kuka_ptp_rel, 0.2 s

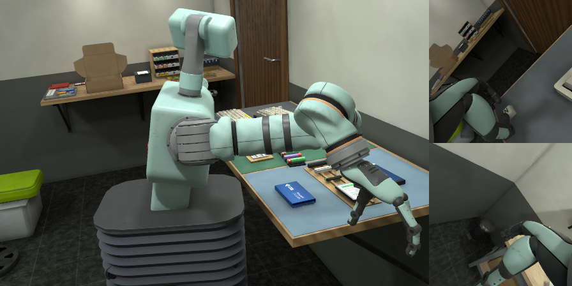R joints 102 24 82 111 -30 -114 -17, 380 -589 1053, 0 0 -100, 60 -80 0, 81, tips 13 -10 103, 18 89 104, 3 90 105. L joints -27 62 62 55 61 -80 67, 54 882 835, 0 0 -100, 26 -96 0, 12, tips 14 -22 91, 15 -57 92, 5 -37 62. Torso joints 171. Base. Camera 151 -1114 1413, -2 94 -35, 100 -2 -9

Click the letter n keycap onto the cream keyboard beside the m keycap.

L: PTP_REL {A1 0.66, A2 -0.40, A3 -0.86, A4 -0.47, A5 -0.73, A6 1.12, A7 -0.22}
L: GRIP(7.1)
L: SET_thumb({thumb_x 0.0, thumb_y -2.5, thumb_z 0.0})
L: SET_index({index_x 0.0, index_y 3.7, index_z 0.0})
